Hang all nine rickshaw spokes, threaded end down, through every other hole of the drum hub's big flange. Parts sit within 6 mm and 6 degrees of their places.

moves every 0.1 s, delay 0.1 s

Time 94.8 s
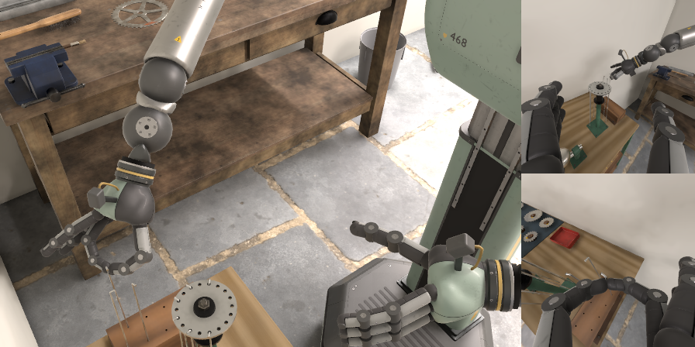C546 R441676368474566430406500535000t500491629i523598633m500505631r477598633e489591481 L531643342404521518519500598126t500576645i523426647m500426647r477426647e666591318

R501460502i500493505r500493505
R500457502500499500500i500493504r500493504
R500457501500498500500i500493504r500494504
R501458501500496499500i500493504r500495503
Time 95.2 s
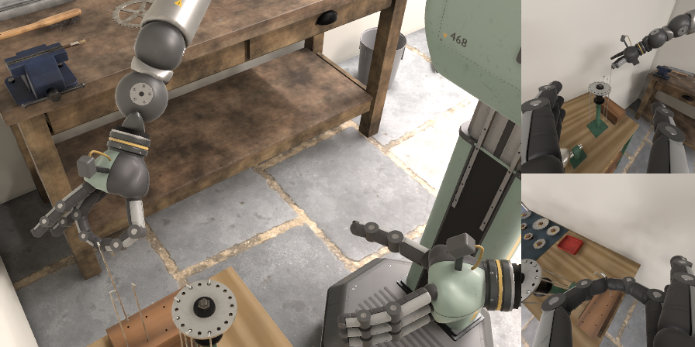C546 R441657368474566430406500534000t500491629i523589640m500505631r477588640e491579485 L531643342404521518519500598126t500576645i523426647m500426647r477426647e666591318

R500457501500495500500i500493504r500494503
R500458502500494500500i500493504r500496502
R501458502500493500500
R502457501500493500500i500496502r500496502
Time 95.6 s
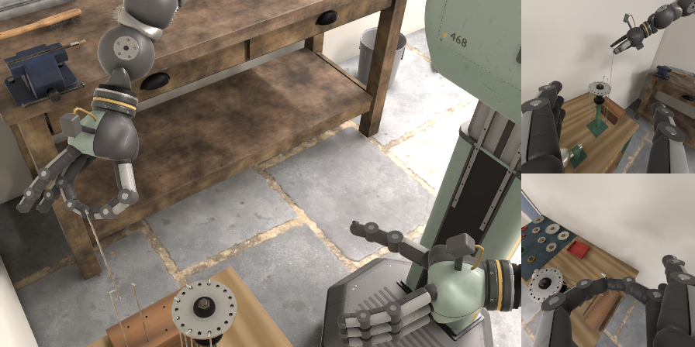C546 R441641368479566428404500528000t500491629i523582643m500505631r477583643e492573486 L531643342404521518519500598126t500576645i523426647m500426647r477426647e666591318

R504458499500493500500
R510458496500493500500
R517458492499493500500
R525459488499493500500
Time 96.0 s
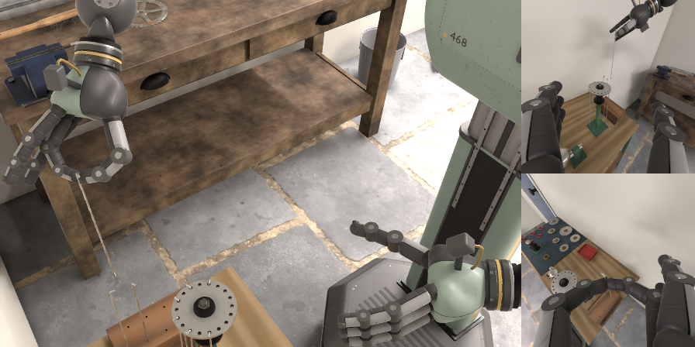C546 R443623367487566426402500517000t500491629i523579645m500505631r477580645e496566486 L531643342404521518519500598126t500576645i523426647m500426647r477426647e666591318

R532463485500493500500
R539472481500492500500
R544482478500493500500
R547491477500493500500
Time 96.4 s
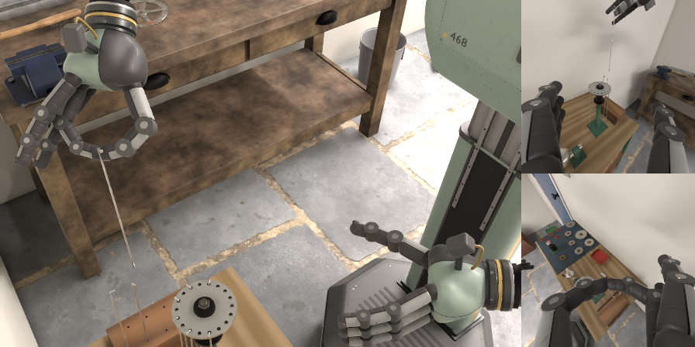C546 R457608360495566425400500507000t500491629i523579645m500505631r477579645e500559483 L531643342404521518519500598126t500576645i523426647m500426647r477426647e666591318

R545497477500493500500
R543499479499492499500
R539499481499493499500
R531500486499494500500
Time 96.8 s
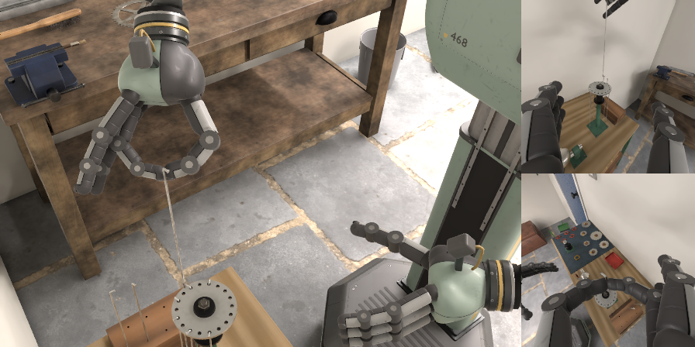C546 R476605349504566425400501496000t500491629i523579645m500505631r477579645e503556478 L531643341404521518519500598126t500576645i523426647m500426647r477426647e666590318

R525499489499494500500
R516500494500496500500
R509501497500497500500
R504503500
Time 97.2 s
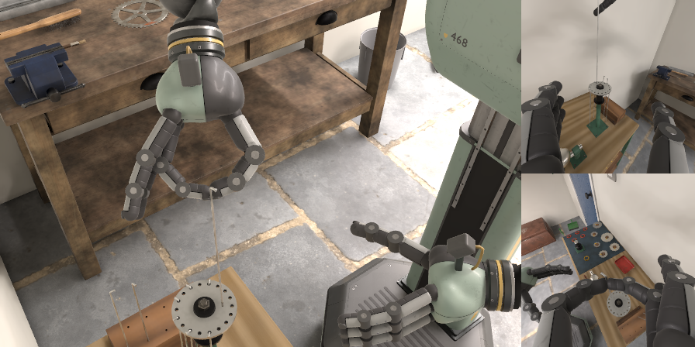C546 R487606343510565425401501488000t500491629i523579645m500505631r477579645e504556474 L531643341404521518519500598126t500576645i523426647m500426647r477426647e666590318

R501505501
R500506502
R500506502
R500504502
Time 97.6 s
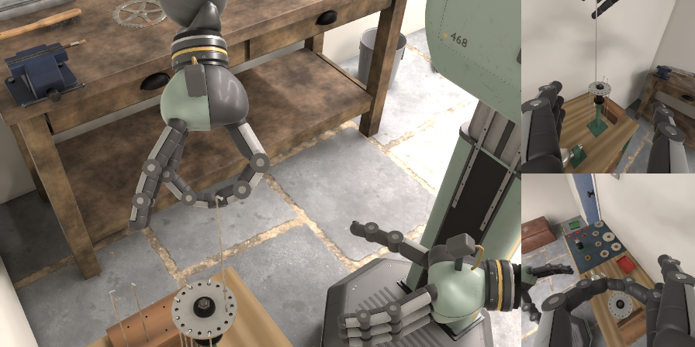C546 R488608342511565425401501486000t500491629i523579645m500505631r477579645e504557473 L531643342404521518519500598126t500576645i523426647m500426647r477426647e666590318

R501503502
hold
hold
hold
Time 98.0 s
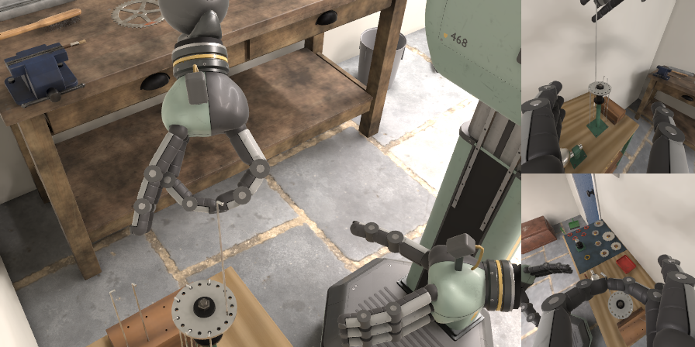C546 R488610342511565425401501486000t500491629i523579645m500505631r477579645e503558473 L531643341404521518519500598126t500576645i523426647m500426647r477426647e666590318

hold
R500499502
R499500501
R499503501
R500507501
R500510501
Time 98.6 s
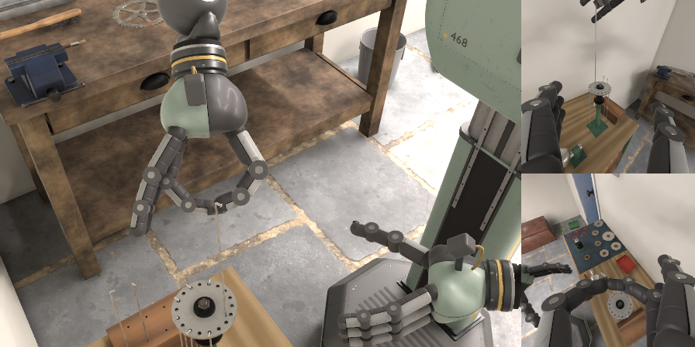C546 R488610342511565425401501486000t500491629i523579645m500505631r477579645e503559472 L531643341404521518519500598126t500576645i523426647m500426647r477426647e666590318

R500511502e500503496
R500508502e500502497
R501503502
hold
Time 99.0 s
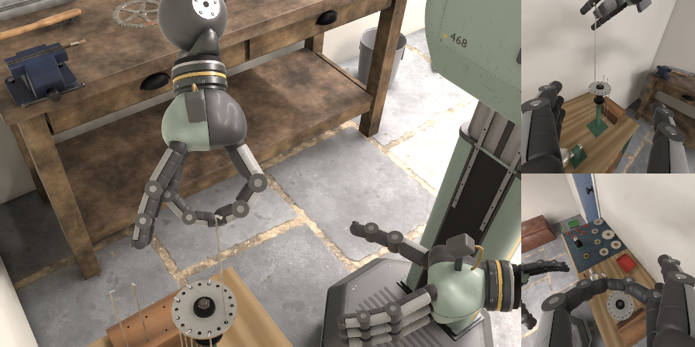C546 R488615342511565425401501486000t500491629i523579645m500505631r477579645e503560472 L531643341404521518519500598126t500576645i523426647m500426647r477426647e666591318

R500500502
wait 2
Ri500505497r500505497
Ri500507496r500507496
hold
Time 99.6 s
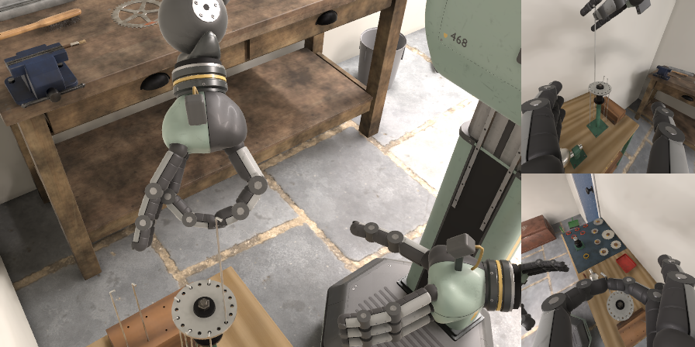C546 R488616342511565425401501486000t500491629i523579645m500505631r477580645e502560472 L531643341404521518519500598126t500576645i523426647m500426647r477426647e666590318

Ri500507496r500507496
Ri500507496r500507496
Ri500507496r500507496
Ri500506496r500506496
